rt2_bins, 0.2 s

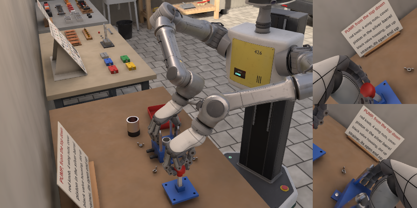R 675 16 82, 0 0 -100, 92 -38 0, 55, tips 12 13 134, 25 84 136, 6 84 135, -11 85 131. L 788 198 122, 0 0 -100, -93 37 0, 28, tips 15 -27 134, 25 -72 135, 7 -71 135, -11 -47 60. Camera 1304 718 785, -55 -66 -51, -75 66 -5

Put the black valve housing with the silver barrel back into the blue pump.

0 128 128 156 128 128 128 129 129 129 128 128 128 128 128 128 128 128 128 128 128 128 128 128 128 128 223 128 128 129 128 128 128 128 128 128 128 128 128
